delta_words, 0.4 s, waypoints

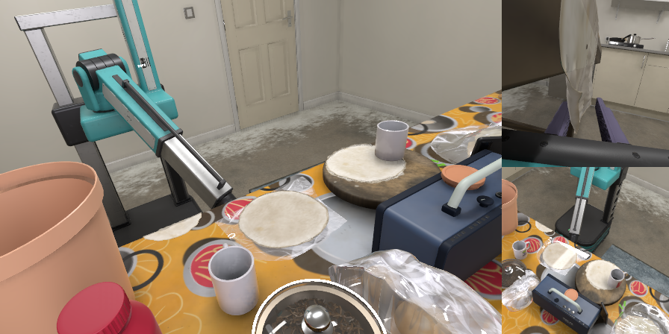R -314 637 584, -79 3 -62, -62 0 79, 42. Camera 1246, -6 50 87, 99 12 0

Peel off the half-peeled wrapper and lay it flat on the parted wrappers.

R up 4 tipaway 0 close 40
